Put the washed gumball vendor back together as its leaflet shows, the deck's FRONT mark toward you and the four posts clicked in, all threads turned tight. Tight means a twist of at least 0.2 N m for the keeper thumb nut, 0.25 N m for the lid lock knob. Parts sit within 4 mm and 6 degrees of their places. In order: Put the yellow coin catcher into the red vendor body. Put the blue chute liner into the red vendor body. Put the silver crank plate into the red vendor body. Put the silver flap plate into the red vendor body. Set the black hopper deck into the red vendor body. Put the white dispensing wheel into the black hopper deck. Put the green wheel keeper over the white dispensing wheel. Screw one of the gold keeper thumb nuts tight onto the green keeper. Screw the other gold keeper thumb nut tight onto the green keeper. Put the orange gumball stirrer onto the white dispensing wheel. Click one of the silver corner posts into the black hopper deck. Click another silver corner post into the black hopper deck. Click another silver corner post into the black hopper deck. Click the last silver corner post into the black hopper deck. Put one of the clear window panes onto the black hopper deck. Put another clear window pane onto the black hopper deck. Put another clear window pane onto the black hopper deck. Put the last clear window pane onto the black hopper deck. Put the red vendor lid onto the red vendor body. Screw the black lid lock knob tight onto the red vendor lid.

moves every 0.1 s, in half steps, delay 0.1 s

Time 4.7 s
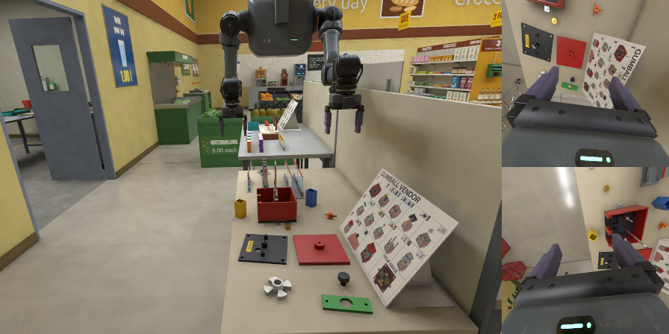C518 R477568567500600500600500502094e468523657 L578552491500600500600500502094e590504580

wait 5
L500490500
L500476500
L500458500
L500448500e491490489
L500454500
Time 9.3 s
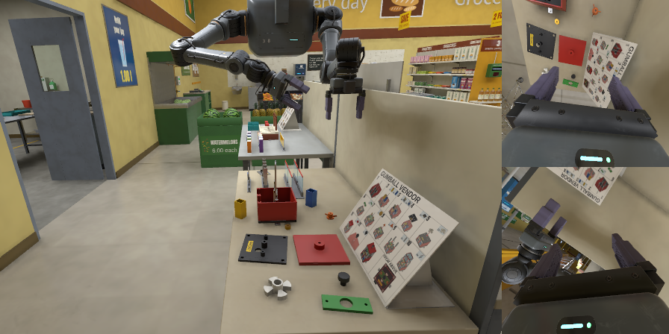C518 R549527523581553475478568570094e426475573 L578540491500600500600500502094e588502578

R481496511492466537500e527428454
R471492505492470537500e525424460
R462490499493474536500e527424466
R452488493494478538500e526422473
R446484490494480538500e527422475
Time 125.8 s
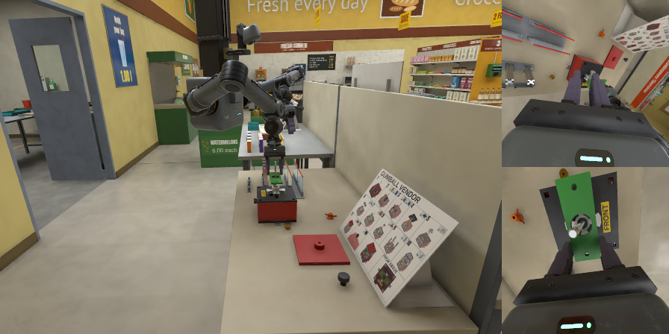C518 R523614552500598479400500498049e484504521 L549575607514582445520443420020e566504713

hold
hold
hold
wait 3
R503500501499502498500
R503502501
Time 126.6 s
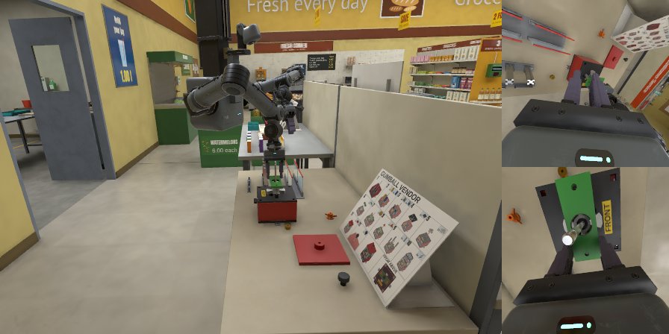C518 R523616552501598479400500498049e484506520 L549575607514582445520443420020e566504713

R501508502
R500512500498500501500
R500516500
R500518500
R500518500
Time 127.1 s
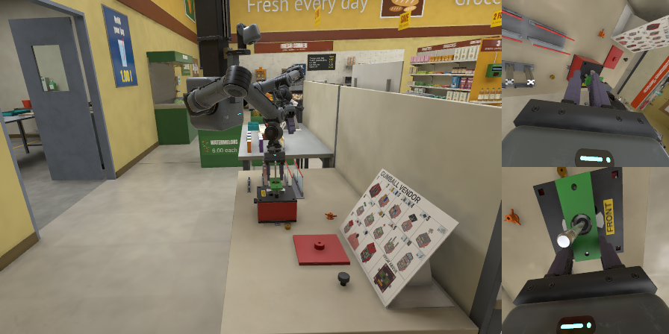C518 R523620552500598478400500499049e486507521 L549575607514582445520443420020e566504713

R500516500
R500512500
R500508500
hold
hold
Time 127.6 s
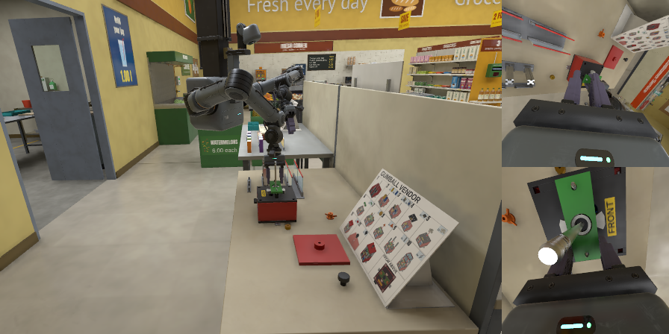C518 R523623552501598478400500499049e487510521 L549575607514582445520443420020e566504713

hold
R500504500
R500508500
R500510500
R500508500e500514496
R500504500
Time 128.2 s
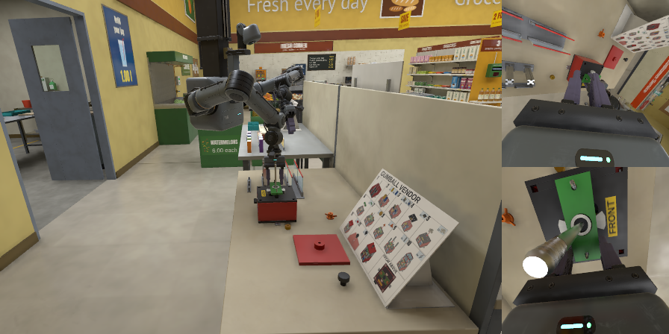C518 R523625552501598478400500499049e488512521 L549575607514582445520443420020e566504713

R500502500
hold
hold
R500502500499500498513
hold
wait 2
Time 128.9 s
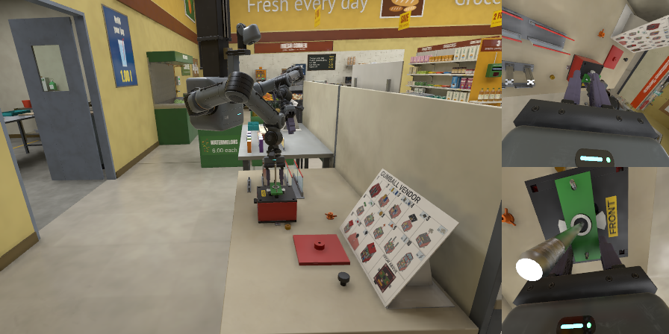C518 R523625552501598478400501498055e487513520 L549575607514582445520443420020e566504713

hold
hold
R501492502
R500478504
R500452507
R500424507501496502500
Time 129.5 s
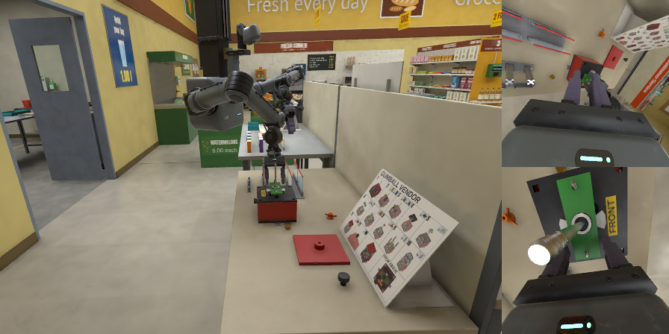C518 R523623552502598478400501498062e487511521 L549575607514582445520443420020e566504714

R503406501501492502500
R503398494498488501500e461434500
R503398489498484501500e454430501
R504404486500482500500e449424508
R505424481500476500500e451438507
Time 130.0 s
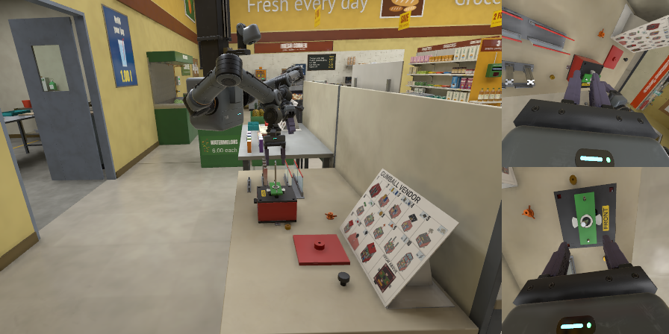C518 R524595552504597478401501487062e474491521 L549575607514582445520443420020e566504713

R505450476498470501500
R506474474498468501500
R508490470500466500500
R508498470500464500484
R508500470498462501500
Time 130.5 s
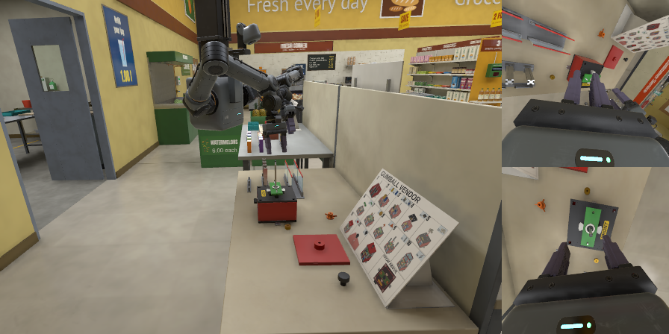C518 R525585545509597479408501462062e466487518 L549575607514582445520443420020e566504713

R509500472499462498500
R509500472499464498500e468504484
R506500471500464500500
R507500473500462500500
R507500473499462498500e471530473
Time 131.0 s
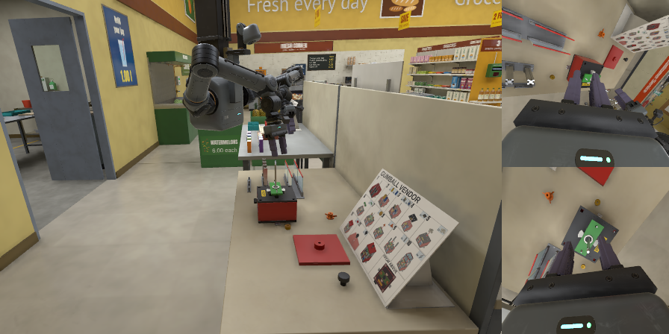C518 R527585537516597484427500431046e458489514 L549575607514582445520443420020e566504713

R508500470499464498500e471534473
R506508471499464498500
R507518473499462498500e476534479
R507528473500462500500e482544476
R506538471500464500500e484550477
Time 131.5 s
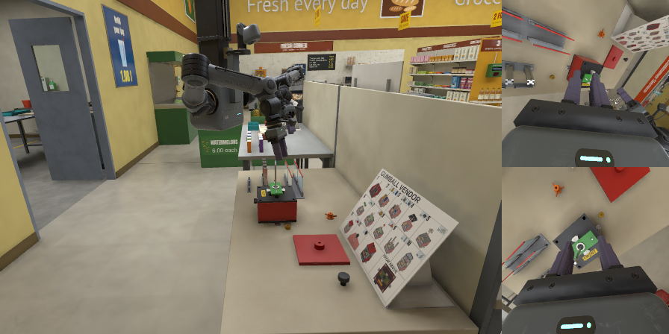C518 R530588528523597491460501408046e449500506 L549575607514582445520443420020e566504713

R507546473499464498500e485550479
R505552472499462498500
R506554474499462498500
R507556473499464498500e493544488
R506556471500464500500
